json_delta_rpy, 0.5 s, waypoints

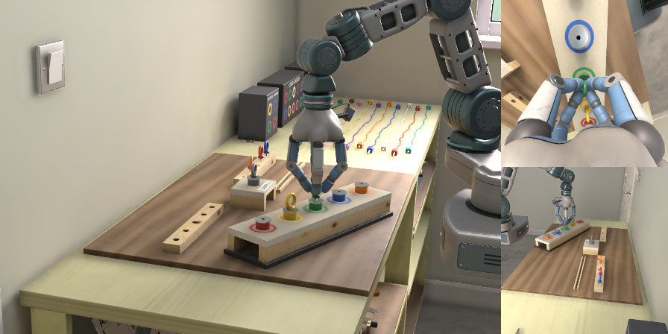R 434 73 121, -4 2 -100, -25 97 3, 9, tips 0 -13 157, 16 0 157, 0 15 157, -15 0 156. Base. Camera 112 1625 614, 27 -92 -28, -96 -29 3

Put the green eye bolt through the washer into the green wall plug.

{"arm": {"position": {"x": 1.0, "y": -0.1, "z": -2.1}, "rotation": {"roll": -0.1, "pitch": 0.3, "yaw": -52.9}, "grip": 0.00, "thumb": {"thumb_x": 0.0, "thumb_y": 6.6, "thumb_z": -3.2}, "index": {"index_x": -12.7, "index_y": 0.0, "index_z": -6.4}, "middle": {"middle_x": 2.0, "middle_y": -10.1, "middle_z": -5.0}, "ring": {"ring_x": 9.1, "ring_y": 0.0, "ring_z": -4.4}}, "base": {"forward": 0.1, "left": 0.0, "turn_left": 0.0}}
